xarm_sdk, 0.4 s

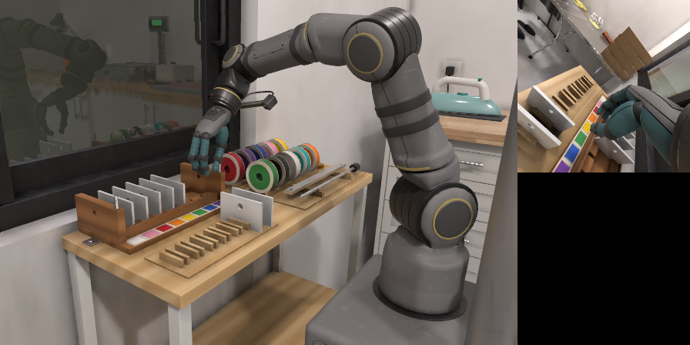R 437 101 91, 1 4 -100, -3 100 4, 18, tips 13 24 104, 17 54 106, 4 55 105. Base. Camera -76 667 322, 55 -78 -30, -81 -58 2
arm.set_servo_cartesian([437.0, 101.0, 91.0, 177.6, 0.8, -178.4])
arm.set_gripper_position(186)
arm.move_thumb(12.8, 24.2, 104.4)
arm.move_index(17.3, 54.2, 105.7)
arm.move_middle(3.6, 54.6, 105.1)
base.move(0.0, 0.0, 0.0)

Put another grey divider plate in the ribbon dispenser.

arm.set_servo_cartesian([371.5, 89.3, 67.4, 177.3, -0.2, -179.9])
arm.set_gripper_position(183)
arm.move_thumb(12.8, 24.3, 104.4)
arm.move_middle(3.6, 55.1, 105.0)
base.move(-0.1, -0.1, 0.0)
